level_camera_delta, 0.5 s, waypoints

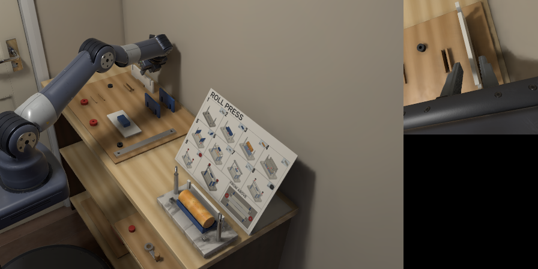R -195 1023 1665, -34 82 47, 81 0 59, 30. Base. Camera 1122, 3 63 77, 100 -4 0

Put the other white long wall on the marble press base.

R491522513500500500500 B500500500
